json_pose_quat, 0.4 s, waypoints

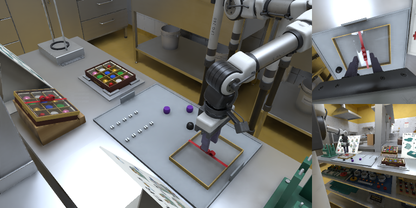R 745 203 69, 0 0 -100, 100 -7 0, 34. Camera 1209 397 604, -59 -50 -63, -66 75 1
{"arm": {"position": [0.745, 0.203, 0.069], "rotation": [0.000, 0.732, 0.682, -0.001], "gripper": 0.034}}

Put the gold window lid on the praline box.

{"arm": {"position": [0.746, 0.202, 0.045], "rotation": [0.000, 0.732, 0.682, -0.002], "gripper": 0.029}}
